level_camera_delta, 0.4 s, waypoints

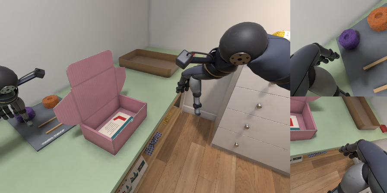R 135 264 363, 0 100 0, -24 0 97, 96, tips 15 -12 123, 21 106 124, 4 106 125, -13 107 122, -28 104 102. L -459 368 387, 0 100 -1, 87 0 -49, 93, tips 15 8 124, 20 -98 126, 4 -101 125, -13 -102 121, -28 -99 105. Base. Head -14 35. Camera 1270, 0 57 82, 100 0 0

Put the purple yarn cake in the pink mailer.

R500500500500500500500 L408519607501500500499t500499499i500495498r500500500l500498500 B500500500
